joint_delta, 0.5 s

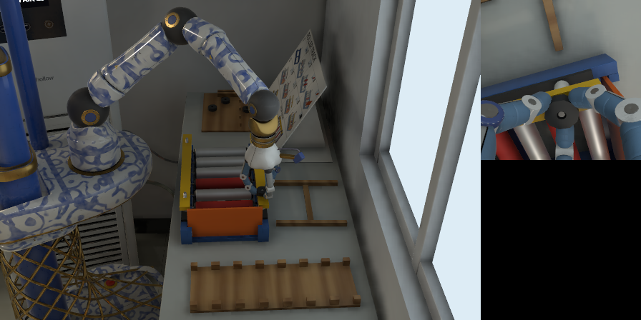R joints 13 47 -60 92 44 66 81, 376 -391 115, 2 -1 -100, -96 -29 -1, 23, tips 0 -18 146, 19 6 145, -15 13 146. Torso joints 493. Base. Camera -302 -1437 1071, 41 71 -57, 87 -50 0

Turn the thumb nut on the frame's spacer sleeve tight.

R499500499502500499503510t500493501i505503500m494502500 B500500500
